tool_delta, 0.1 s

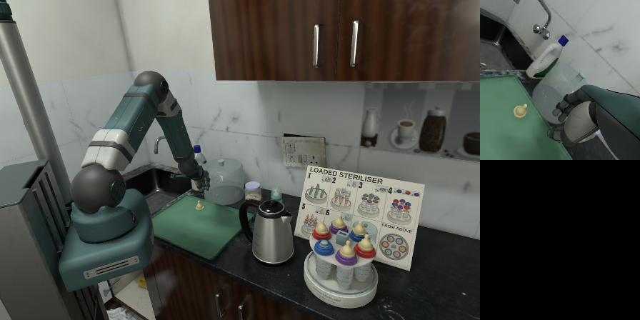R -208 607 1132, 4 99 14, 27 -14 95, 20, tips 15 29 124, 24 65 125, 6 64 126. Base. Camera 752, -3 38 92, 100 7 0

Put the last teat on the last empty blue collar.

R537523534499502494499t500500500i500499500m500500500 B500500500
